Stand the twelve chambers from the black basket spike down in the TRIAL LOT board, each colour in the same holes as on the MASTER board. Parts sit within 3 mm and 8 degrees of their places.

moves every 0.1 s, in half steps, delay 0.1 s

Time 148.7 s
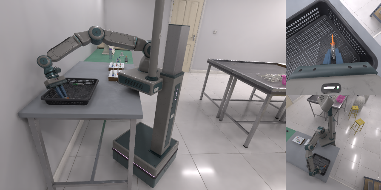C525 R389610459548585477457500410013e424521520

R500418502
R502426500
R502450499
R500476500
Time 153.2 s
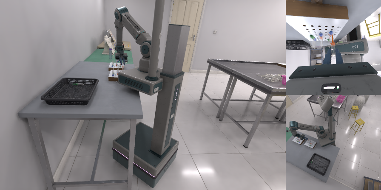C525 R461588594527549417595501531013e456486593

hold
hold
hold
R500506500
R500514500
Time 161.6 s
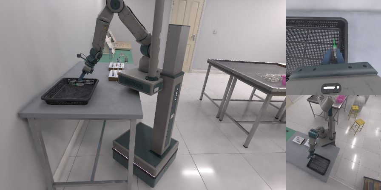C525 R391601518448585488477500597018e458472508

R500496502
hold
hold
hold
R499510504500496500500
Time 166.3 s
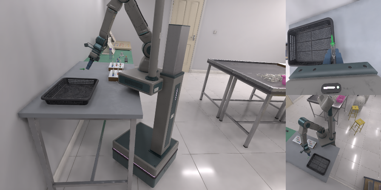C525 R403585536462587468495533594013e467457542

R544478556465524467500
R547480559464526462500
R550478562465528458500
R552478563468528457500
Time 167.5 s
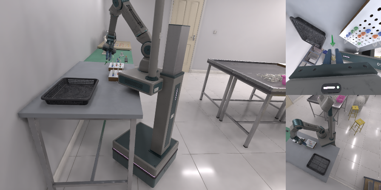C525 R436573574508567426583537542013e455469565

R561500554485514445500
R559520552490512448500e456564545
R554544549492510457500e453574546
R535560532496506474500
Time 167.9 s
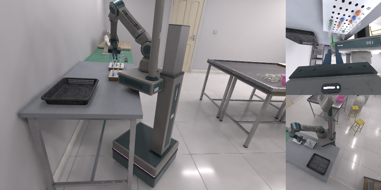C525 R448575585523553419595505530013e447482575

R517562515499502489500
R503548503
R500530500
R500514500
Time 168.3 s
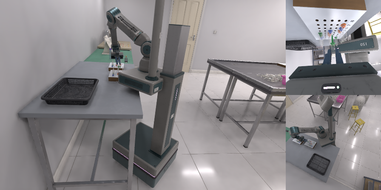C525 R452587588526549417596498529013e443491579

R500506500
hold
hold
hold
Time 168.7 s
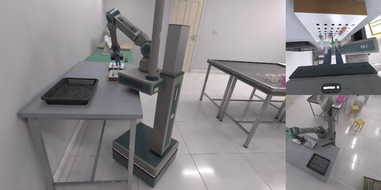C525 R452588588526550417596498529013e443491580

R500506500
R500514502500498502500
R498524501
R498532501
R500536500500500502500
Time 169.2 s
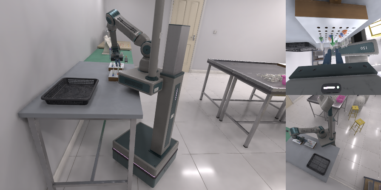C525 R452592589526550417595499530013e441495581

R500536500
R500526500
R500516500
hold
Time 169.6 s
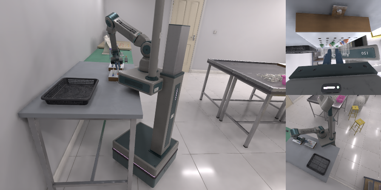C525 R452598589526550417595499530013e440499583

R500502500
hold
hold
R500502500500500500514
R500502500500500500509
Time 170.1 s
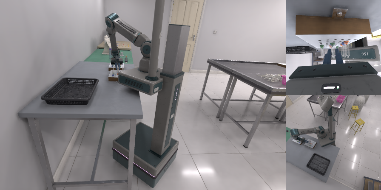C525 R452598589526549417595499530026e440499584

hold
hold
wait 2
R500484500e499492489
R502466500
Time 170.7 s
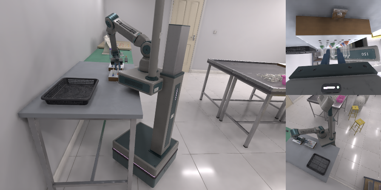C525 R452598589526549417595499530022e440499583

R499438504
R497416512500500500540
R491410535500500500540
R484418556500500500540
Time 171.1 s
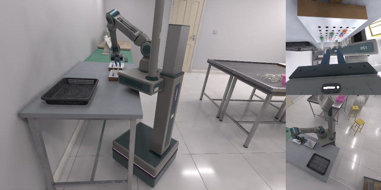C525 R451584591526550417596500530045e445488580

R482432565498500500540e515492514
R483444558498500500540
R488462540500500498512
R494478525
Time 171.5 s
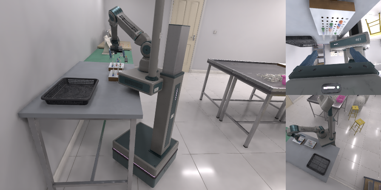C525 R447570603526550417596500530110e448487583

R497490512
hold
R500500502
hold
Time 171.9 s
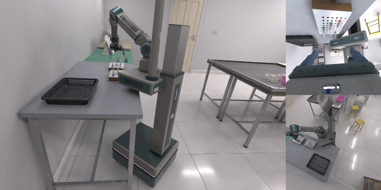C525 R447569605526550417596499530110e448487584

R500500500
hold
hold
hold
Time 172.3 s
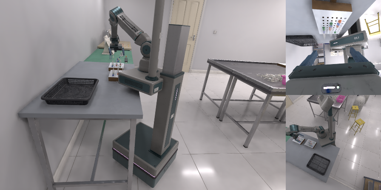C525 R447569605526550417596499530110e448487584

hold
hold
hold
hold
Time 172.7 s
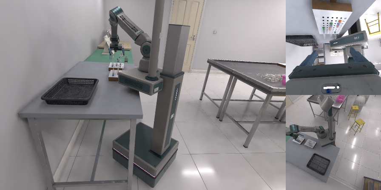C525 R447569605526550417596499530110e448487584

hold
hold
hold
hold
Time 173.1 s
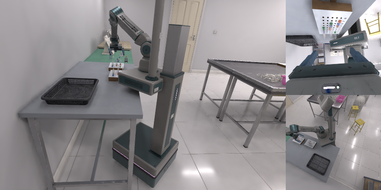C525 R447569605526550417596499530110e448487584

done
